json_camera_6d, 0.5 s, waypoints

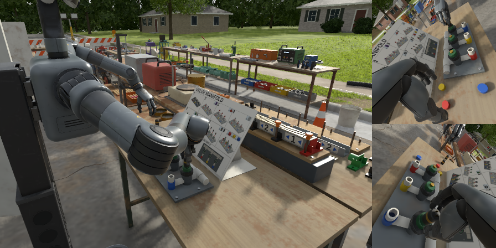R 3 151 996, 1 92 39, -27 -37 89, 37, tips 17 20 124, 26 74 125, 6 74 124, -13 40 66. L -234 -71 1349, 1 92 39, -85 -20 48, 69, tips 17 -4 124, 27 -89 125, 6 -90 125, -13 -40 66. Base. Camera 665, 0 -92 -39
{"right": {"position": [0.003, 0.151, 0.996], "rotation": [-0.964, 0.115, -0.241, -0.267, -0.370, 0.890], "gripper": 0.037, "thumb": [0.017, 0.020, 0.124], "index": [0.026, 0.074, 0.125], "middle": [0.006, 0.074, 0.124], "ring": [-0.013, 0.040, 0.066]}, "left": {"position": [-0.234, -0.071, 1.349], "rotation": [-0.520, 0.336, -0.785, -0.854, -0.198, 0.480], "gripper": 0.069, "thumb": [0.017, -0.004, 0.124], "index": [0.027, -0.089, 0.125], "middle": [0.006, -0.090, 0.125], "ring": [-0.013, -0.040, 0.066]}, "base": [0.000, 0.000, 0.000]}

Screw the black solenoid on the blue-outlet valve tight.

{"right": {"position": [0.006, 0.147, 0.997], "rotation": [-0.299, 0.374, -0.878, -0.954, -0.110, 0.278], "gripper": 0.037, "thumb": [0.017, 0.020, 0.124], "index": [0.026, 0.074, 0.125], "middle": [0.006, 0.074, 0.125], "ring": [-0.013, 0.040, 0.066]}, "left": {"position": [-0.234, -0.071, 1.349], "rotation": [-0.520, 0.336, -0.786, -0.854, -0.198, 0.480], "gripper": 0.069, "thumb": [0.017, -0.004, 0.124], "index": [0.027, -0.089, 0.125], "middle": [0.006, -0.089, 0.125], "ring": [-0.013, -0.041, 0.066]}, "base": [0.000, 0.000, 0.000]}
